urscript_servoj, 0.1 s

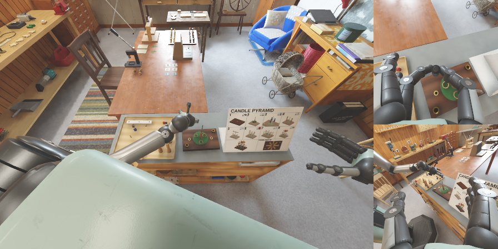R joints -29 68 32 116 -55 45 144, 426 -283 445, 25 93 -27, 94 -30 -14, 126, tips 0 -75 145, 23 74 147, 0 74 147, -23 74 147. L joints 4 27 -33 109 9 -61 126, 587 187 174, 71 2 -71, 3 -100 1, 8, tips 0 15 144, 23 -80 144, 0 -11 146, -23 -80 144. Torso joints 871. Base. Head 22 56. Camera 119 25 836, 52 21 -83, 38 -93 0
servoj([-0.4990, 1.1891, 0.5606, 2.0244, -0.9516, 0.7928, 2.5093]) # right
rq_move(0) # right
set_thumb([0.000, -0.075, 0.145]) # right
set_index([0.023, 0.074, 0.147]) # right
set_middle([0.000, 0.074, 0.147]) # right
set_ring([-0.023, 0.074, 0.147]) # right
servoj([0.0749, 0.4797, -0.5683, 1.8982, 0.1505, -1.0729, 2.1915]) # left
rq_move(238) # left
set_thumb([0.000, 0.015, 0.144]) # left
set_index([0.023, -0.080, 0.144]) # left
set_middle([0.000, -0.011, 0.146]) # left
set_ring([-0.023, -0.080, 0.144]) # left
set_torso([0.871])
set_base([0.000, 0.000, 0.0000])
set_head([0.3844, 0.9748])

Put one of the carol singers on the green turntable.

servoj([-0.4985, 1.1890, 0.5630, 2.0254, -0.9528, 0.7934, 2.5115]) # right
servoj([0.1690, 0.4139, -0.6223, 1.8428, 0.1320, -1.0942, 2.1630]) # left
rq_move(255) # left
set_thumb([0.000, 0.010, 0.143]) # left
set_index([0.023, -0.080, 0.145]) # left
set_middle([0.000, -0.005, 0.144]) # left
set_torso([0.870])
set_base([0.000, 0.000, -0.0005])
set_head([0.3828, 0.9722])
